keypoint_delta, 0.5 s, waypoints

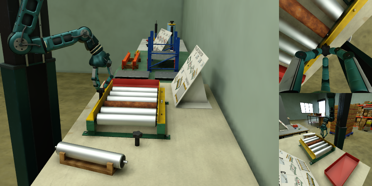R -178 397 1291, -1 100 -1, -100 -1 -5, 24, tips 0 -20 153, 19 11 155, -17 10 153. Base. Camera 551, 0 32 95, 100 -1 0

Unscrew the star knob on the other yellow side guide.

R500499500482499467522501534t500501499i499499498m500500500 B500500500
